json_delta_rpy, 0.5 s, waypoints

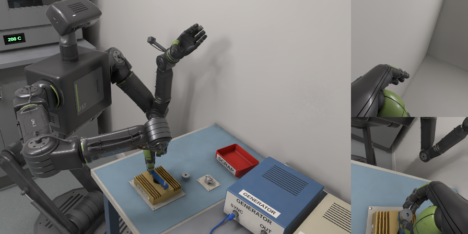R 460 -159 73, 1 0 -100, -53 85 0, 18, tips 16 32 123, 24 65 125, 6 64 125, -10 43 56, -22 42 51. L 418 144 393, 45 -83 33, -49 -53 -69, 96, tips 15 12 123, 21 -106 124, 4 -106 125, -13 -107 122, -28 -104 102. Base. Camera 861 -874 756, -35 78 -52, 90 44 5

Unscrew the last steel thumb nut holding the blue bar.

{"right": {"position": {"x": 0.3, "y": 0.5, "z": 0.9}, "rotation": {"roll": -0.1, "pitch": 0.6, "yaw": -6.3}, "grip": 0.34, "thumb": {"thumb_x": -0.5, "thumb_y": -9.2, "thumb_z": 0.5}, "index": {"index_x": -0.7, "index_y": 8.2, "index_z": 0.3}, "middle": {"middle_x": 0.0, "middle_y": 6.8, "middle_z": 0.0}, "ring": {"ring_x": 0.1, "ring_y": -1.9, "ring_z": 4.2}, "little": {"little_x": 0.0, "little_y": -1.0, "little_z": 2.5}}, "left": {"position": {"x": -0.2, "y": 0.4, "z": 0.1}, "rotation": {"roll": 0.4, "pitch": 0.7, "yaw": 0.2}, "thumb": {"thumb_x": -0.1, "thumb_y": 0.0, "thumb_z": 0.0}, "index": {"index_x": 0.0, "index_y": 0.1, "index_z": 0.0}, "middle": {"middle_x": 0.0, "middle_y": 0.1, "middle_z": 0.0}, "ring": {"ring_x": -0.1, "ring_y": 0.0, "ring_z": 0.0}}, "base": {"forward": 0.2, "left": 0.4, "turn_left": 0.0}}
